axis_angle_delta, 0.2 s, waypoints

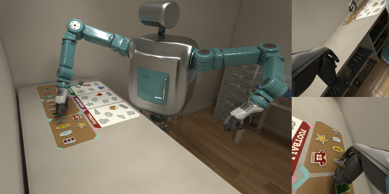R 481 -344 28, 0 -1 -100, 86 51 -1, 17, tips 17 24 107, 17 70 108, 6 43 74. L 273 459 132, 0 0 -100, -77 64 0, 28, tips 16 -17 107, 16 -76 107, 6 -44 75. Base. Camera 983 429 535, -80 -44 -41, -51 86 7

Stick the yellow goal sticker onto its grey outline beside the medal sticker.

right position: 3.4 3.7 -0.2; rotation: 0.02 -0.02 1.00 20.0; gripper: 1.8; thumb: 0.0 0.0 0.0; index: 0.0 0.0 0.0; middle: 0.0 0.0 0.0
left position: 0.0 0.0 0.0; rotation: -0.99 0.05 -0.09 0.1; gripper: 2.8; thumb: 0.0 0.0 -0.1; index: 0.0 0.0 0.0; middle: 0.0 0.0 0.0
base: 0.0 0.0 0.0
